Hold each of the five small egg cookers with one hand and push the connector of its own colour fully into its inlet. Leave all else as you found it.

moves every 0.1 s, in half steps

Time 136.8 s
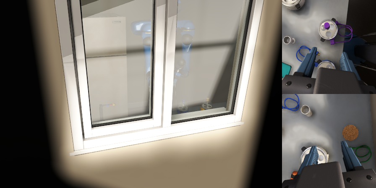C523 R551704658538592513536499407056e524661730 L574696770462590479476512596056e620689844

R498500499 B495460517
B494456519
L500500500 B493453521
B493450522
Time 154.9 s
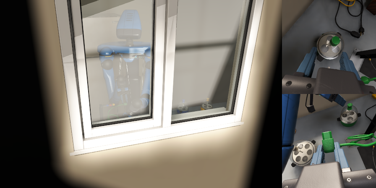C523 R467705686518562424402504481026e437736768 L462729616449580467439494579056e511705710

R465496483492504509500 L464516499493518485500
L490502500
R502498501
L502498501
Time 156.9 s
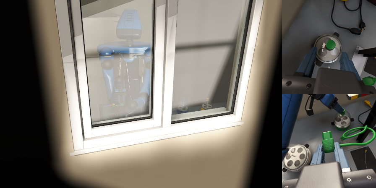C523 R463704684514560421402500483026e436737768 L458731616452582469446500584056e508702709

hold
hold
hold
hold
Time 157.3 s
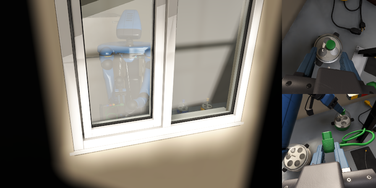C523 R463704684514560421402500483026e436737768 L458731616452582469446500584056e508702709

hold
hold
hold
hold
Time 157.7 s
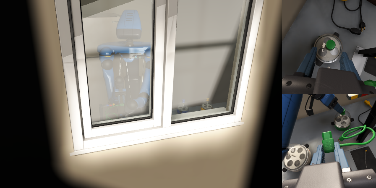C523 R463704684514560421402500483026e436737768 L458731616452582469446500584056e508702709

hold
hold
hold
hold
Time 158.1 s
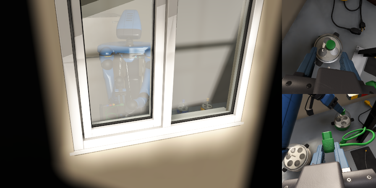C523 R463704684514560421402500483026e436737768 L458731616452582469446500584056e508702709

hold
L478516490500502500500
L459534481500504500491
L462538481
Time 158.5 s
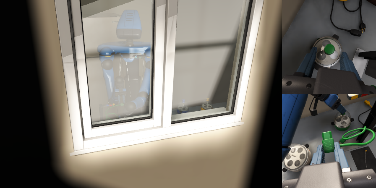C523 R463704684514560421402500483026e436737768 L453735614451582470447500585056e505698707

L474536485
L482526490
L489516495
hold
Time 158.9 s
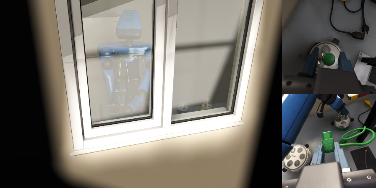C523 R463704684514560421402500483026e436737768 L449741611451582470448500585047e503693705

hold
hold
L500500500500500500460
L500500500500500500460
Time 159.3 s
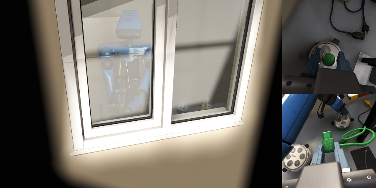C523 R463704684514560421402500483026e436737768 L449741611451582470448500585034e503693705

L500500500500500500465
L502502501
hold
hold
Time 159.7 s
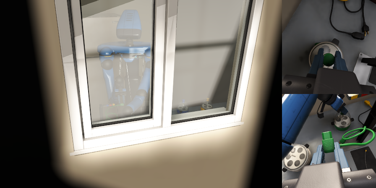C523 R463704684514560421402500483026e436737768 L449741611451582470448500585026e503693705

hold
hold
hold
L508498506500506500500
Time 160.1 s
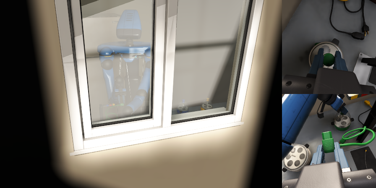C523 R463704684514560421402500483026e436737768 L449741611451582470448500585026e503693705

L520492514500512500500
L536492525500522500500
L553492536500532500500
L567494547500538500500
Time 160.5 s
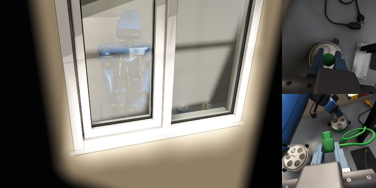C523 R463704684514560421402500483026e436737768 L456740617447582479462500592026e508698706

L576496552499544502500
L579496555499546502500
L577494554500546500500
L571494549500542500500
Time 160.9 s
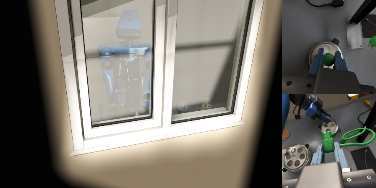C523 R463704684514560421402500483026e436737768 L473740628443582497495500600026e518704708

L562498543500536500500
L544500531500526500500
L526502518500514500500
L512504508500506500500
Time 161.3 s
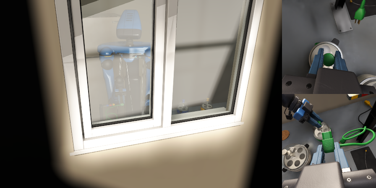C523 R463704684514560421402500483026e436737768 L483741635443582508514500599026e523706709

L502506504500502500521
hold
hold
L500504500
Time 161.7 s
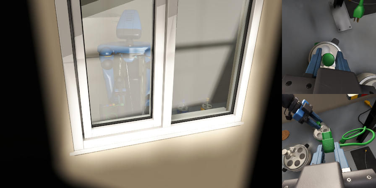C523 R463704684514560421402500483026e436737768 L484741636444582509515500599041e523706709

hold
hold
L502494501500498500509
L516476499498488499500
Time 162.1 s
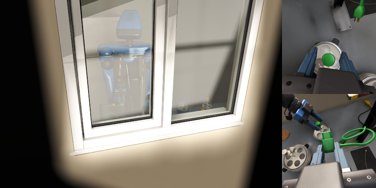C523 R463704684514560421402500483026e436737768 L484741636443582509515500599056e523706709

L529460496499472497500
L527464499501450498500
L515476506500432500500
L505488511500424500500
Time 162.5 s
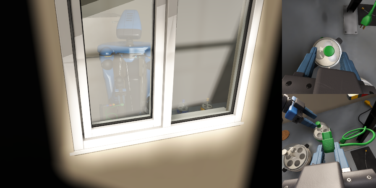C523 R463704684514560421402500483026e436737768 L489734636445583488479500598056e525715717

L496494512500420500500
L493498510500420500500
L493500507500420500500
L494500505500420500500
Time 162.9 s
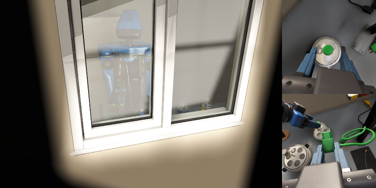C523 R463704684514560421402500483026e436737768 L488733638462583459427500568056e521726730

L493498507500422500500
L493496507500422500500
L491494506500422500500
L491490506499432502500
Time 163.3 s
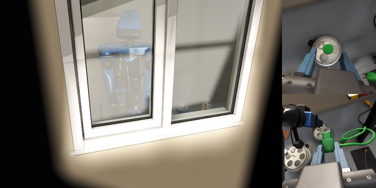C523 R463704684514560421402500483026e436737768 L487733639492583445401500514056e513728735

L493488507497448501500
L497492505497470501500
hold
hold
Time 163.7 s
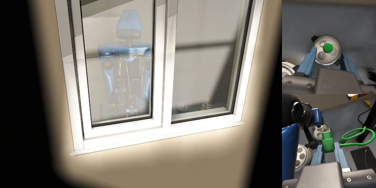C523 R463704684514560421402500483026e436737768 L485731640506582443401500489056e508727735

hold
hold
L502516490501500498500
L505532479501502498491
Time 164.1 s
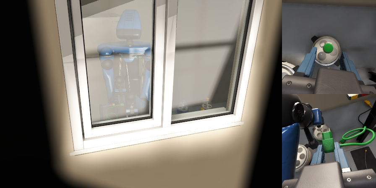C523 R463704684514560421402500483026e436737768 L486732639507582443401500489056e509726735

L505540475
L505538475
L504528481
L501516488
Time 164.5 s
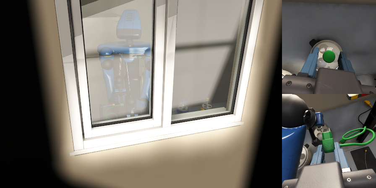C523 R463704684514560421402500483026e436737768 L487740634506582443401500490047e510726734

L499508494
hold
hold
L502498501500500500460
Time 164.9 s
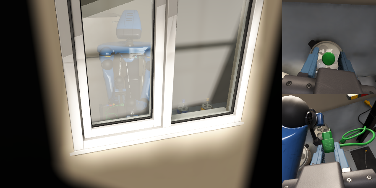C523 R463704684514560421402500483026e436737768 L487742633506582443401500490047e510726734

L502498501500500500460
L500500500500500500460
L499500502
L499500502500500500462
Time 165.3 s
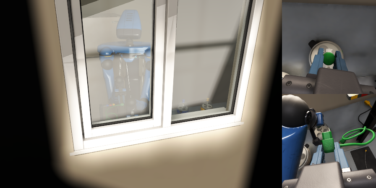C523 R463704684514560421402500483026e436737768 L487741633506582443401500490026e510726734

hold
hold
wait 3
L497498501501516498500
L497494501501536498500
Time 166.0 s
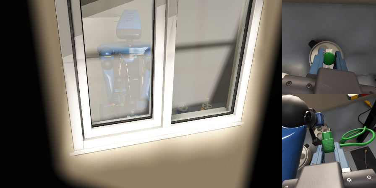C523 R463704684514560421402500483026e436737768 L486741633504582443400500494026e510727734

L497494501500552500500
L497494501500560500500
L496494502500564500500
L495494504499566502500
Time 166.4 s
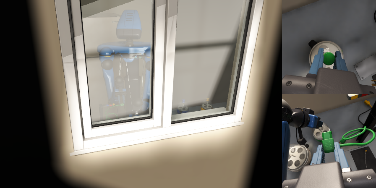C523 R463704684514560421402500483026e436737768 L486741633479583448407500538026e516727733

L495496504500566500500
L495498504498566499500
L497494505498566499500
L498496506500566500500
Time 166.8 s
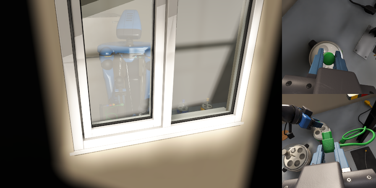C523 R463704684514560421402500483026e436737768 L484741634456582465438500578026e521724727

L498496506500566500500
R501502498502500501500 L498498506500564500500
R511516481512502501500 L499498504500554500500
R523532460523504499500 L501502506500542500500
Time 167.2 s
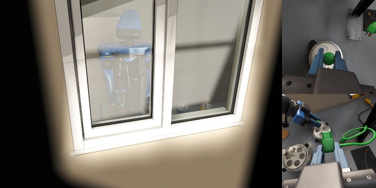C523 R464706682513563424401500483026e437736766 L484740635444582489480499598026e523715717

R533544445533506498500 L501508503498522499500
R535554439537506499500 L502512501498506499500
R524572441535506502500
R509594448530504506500 L502512501
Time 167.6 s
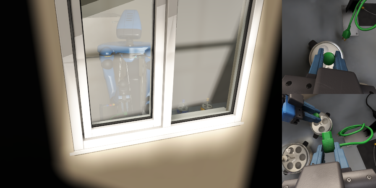C523 R471719669510581442401504489026e442729753 L484741635443582494490500600026e523713715

R497606462524502507500
R489610473518500505500
R485600483514500505500
R487580491509500504500
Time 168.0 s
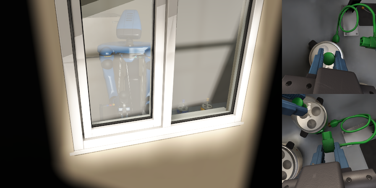C523 R469742663505589456401501490026e440729753 L484741635443582494491500600026e523713715

R492546497
hold
hold
hold
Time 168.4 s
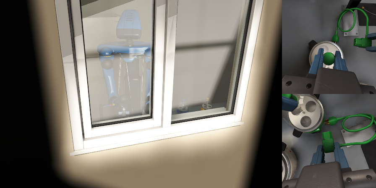C523 R468748663504590457401500490026e439730754 L484741635443582494491500600026e523713715

hold
R512528501500498500500 L502518501
R522556503500494500500 L502522501
R532568503 L502528501
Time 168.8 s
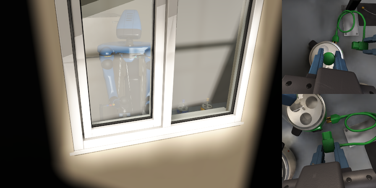C523 R470754663505590457401500488026e439731756 L484741635443582494491501600026e524713715

R539564500 L502532501
R534550497
R527534492
R518520488
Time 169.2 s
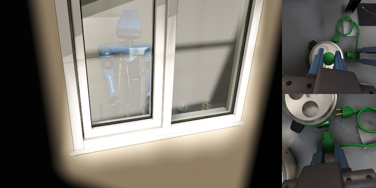C523 R477764664505590457401500487026e440732758 L484741635443582494491501600026e524713715

R510510485
R505504489
hold
hold
hold
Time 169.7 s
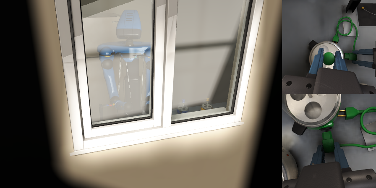C523 R479765662505590457401500487026e441731757 L484741635443582494491501600026e524713715

hold
R501504491
hold
hold
hold
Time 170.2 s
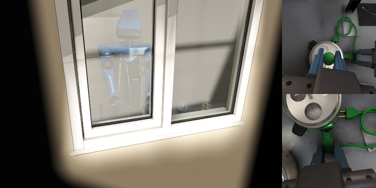C523 R479766662505590457401500487026e441731756 L484741635443582494491501600026e524713715

R502504487
R502504480
R503504478
R503502478 L502534501504498498500
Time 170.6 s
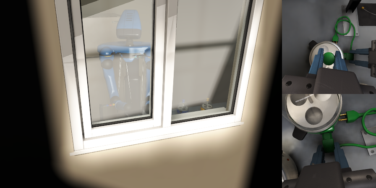C523 R479766659505590457401500487026e442729754 L484741635443582494491501600026e524713715

R504502476498498499500 L502532504507498497500
R504504473 L500532507508500498500
R504504473496500499500 L499532509511500498500
R503502471494500498500
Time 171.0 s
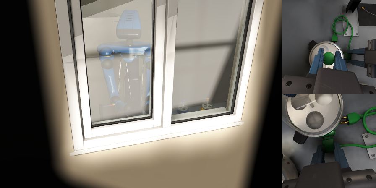C523 R480766657505590458401500487026e443728752 L484741635442582494490500600026e524713715

R504502469
R502502472
R503500475498500499500 L496534512
R503498478
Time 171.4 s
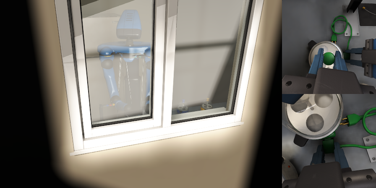C523 R480766655505591458401500487026e443727750 L484741635443582493490501599026e524713715

hold
R503500482496500499500
hold
hold
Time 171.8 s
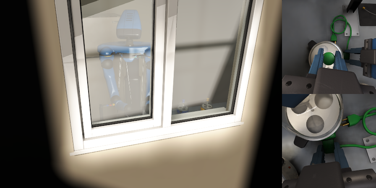C523 R480766654505591459401500487026e444726749 L484741635443582493490501599026e524713715

R502500490498500499500 L500520507508500498500
R502502494500500500517 L501510503504500498500
R501502496 L502508501
L501506503
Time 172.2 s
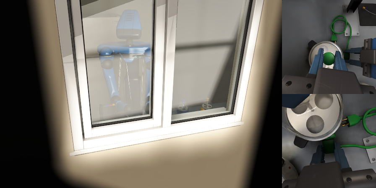C523 R480766654505591459401500487034e444726749 L484741634443582494490501600026e524713715

hold
R498496503500500500514 L501506506501500498500
R489470512
R475442519
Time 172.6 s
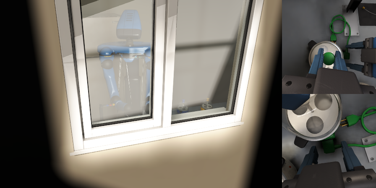C523 R479763655505591459401500487057e443727750 L484741635443582494490501600026e524713715

R447430517
R419430512500502500500 L501506503
R402434512 L499500504
R400438514 L498496503501498498500
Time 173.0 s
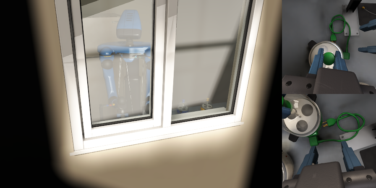C523 R463748658505591459401500487057e437729751 L484741635443582494490500600026e524713715

R413446517 L497494501501484498500
R431458518500498500500 L498492499500466500500
R462478513 L501494498499450502500
R487492505 L502496497499438502500
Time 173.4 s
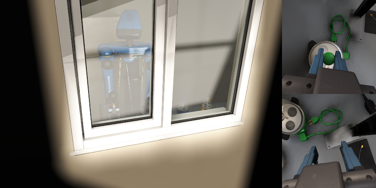C523 R449739661506591459401500486057e431730750 L484740634446582481467500594026e523718721

L502498497500434500500
L503498495500434500500
L503498495500434500500
L504498498499434502500
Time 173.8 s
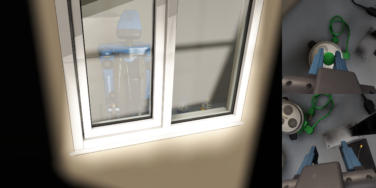C523 R448739661506591459401500486057e431729750 L485740633463583457425501566026e519725730

L504498501499434502500
L504498501500434500500
R502500501 L506496499502434501500
L506496499499436502500
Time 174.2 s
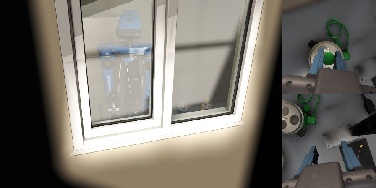C523 R449739661506591459401500487057e431729750 L486740633489582444402501521026e514727734

L504500501499446502500
L503504502500460500500
L502504501500478500500
L501504503500492500500
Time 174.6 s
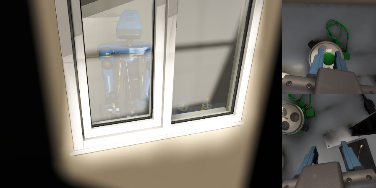C523 R449739661506591459401500487057e431729750 L487741633506582443400501490026e510726734

hold
L500504500
hold
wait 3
R499498502
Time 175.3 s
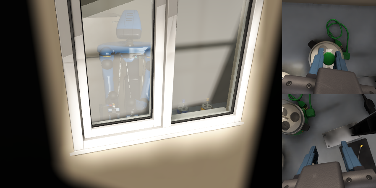C523 R449739661506591459401500487057e431730750 L487741633507582443401500489026e510726734

hold
R499498502
hold
R500500500
L500506500503500499521
